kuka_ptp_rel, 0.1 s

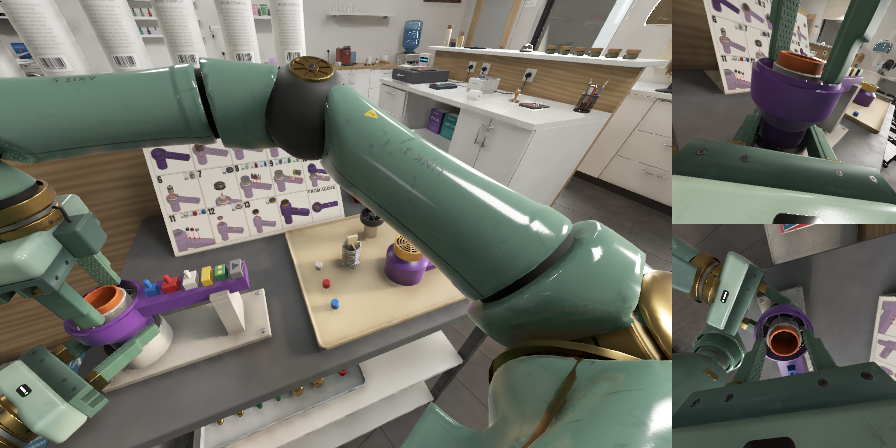R joints 124 0 -98 71 -104 109 -34, 529 48 143, 0 0 -100, 93 -37 0, 53. L joints 42 41 -42 115 102 -29 145, 532 43 66, 40 -91 -8, -92 -40 0, 53. Torso joints 205. Base. Head -42 39. Camera 191 -57 409, 58 -52 -62, -67 -75 0

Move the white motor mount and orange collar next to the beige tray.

R: GRIP(48.7)
L: PTP_REL {A1 -0.03, A2 0.03, A3 0.03, A4 0.03, A5 0.05, A6 0.01, A7 -0.05}
L: GRIP(43.8)
